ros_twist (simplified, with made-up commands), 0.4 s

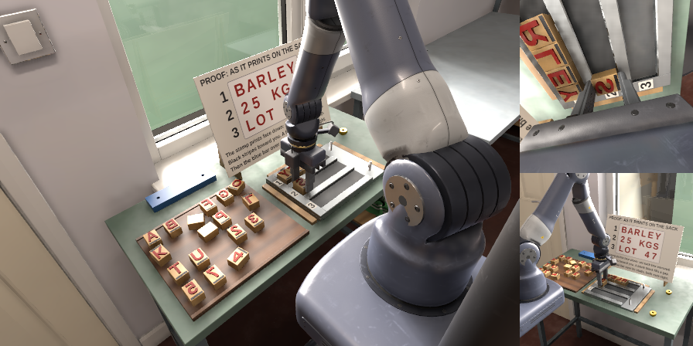R 418 -111 41, 0 0 -100, -100 0 0, 39. Base. Camera -56 364 621, 63 -46 -63, -64 -77 -8

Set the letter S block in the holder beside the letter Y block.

twist: {linear: {x: 0.002, y: 0.008, z: -0.014}, angular: {x: 0.00, y: 0.00, z: 0.00}}
gripper: {position: 0.054}
cmd_vel: {linear: {x: 0.000, y: 0.000}, angular: {z: 0.000}}
